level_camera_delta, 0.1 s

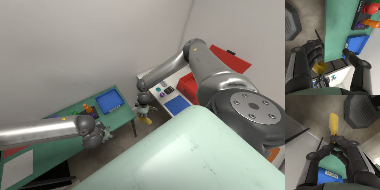R 6 731 336, -1 100 0, -20 0 -98, 0, tips 0 -3 142, 23 2 144, 0 13 148, -23 1 144. L -239 659 191, -15 90 40, -54 -42 73, 56, tips 0 37 145, 23 -36 147, 0 -36 146, -23 -36 146. Base. Camera 807, 0 82 57, 100 0 0

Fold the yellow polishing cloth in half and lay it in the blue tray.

R500500500500500500501t500507497i500500500m500490496r500501500 L500500500500500500501t500500500i500500500m500500500r500500500 B500500500
